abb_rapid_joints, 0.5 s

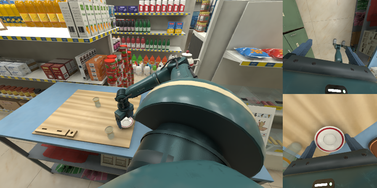R joints 67 79 -100 106 -104 61 42, 352 -416 833, 0 0 -100, -20 -98 0, 93. L joints -35 125 35 95 118 -83 24, 452 369 1133, 0 0 -100, 0 -100 0, 110. Torso joints 450. Base. Head -63 38. Camera 69 -77 1390, 36 -70 -62, -89 -46 0
T_ROB_R: MoveAbsJ [67.4,79.4,-99.9,105.9,-104.4,60.7,42.3], vmax, fine, tool0;
T_ROB_R: g_MoveTo 92.7;
T_ROB_L: MoveAbsJ [-35.0,125.5,35.1,95.0,118.0,-82.7,24.1], vmax, fine, tool0;
T_ROB_L: g_MoveTo 110.0;
Set_torso [449.7];
Set_base [0.0,0.0,0.0];
Set_head [-62.9,38.0];

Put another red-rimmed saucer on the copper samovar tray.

T_ROB_R: MoveAbsJ [68.3,80.6,-99.1,107.2,-103.8,62.4,41.8], vmax, fine, tool0;
T_ROB_R: g_MoveTo 83.0;
Set_base [-0.1,0.0,0.0];
Set_head [-62.8,38.0];
